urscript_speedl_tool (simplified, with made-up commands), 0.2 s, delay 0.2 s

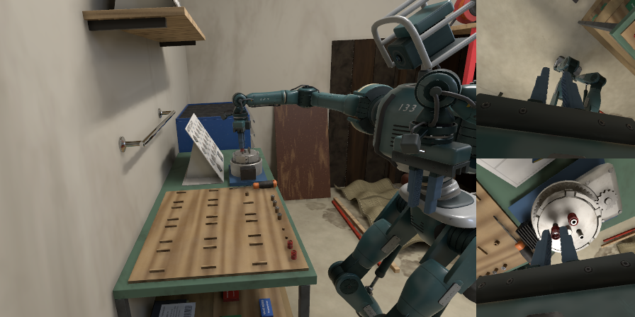R 0 376 1375, 1 100 -1, 24 0 97, 15. L 329 269 519, 1 100 0, -45 1 90, 21. Base. Camera 536, -1 30 95, 100 5 0

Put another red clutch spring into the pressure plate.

right: speedl(in_tool([0.000, 0.000, 0.022, 0.00, 0.00, 0.00]), a=5)
right: rq_move(234)
left: speedl(in_tool([0.000, 0.000, 0.000, 0.00, 0.00, 0.00]), a=5)
left: rq_move(206)
set_base([0.000, 0.000, 0.00])
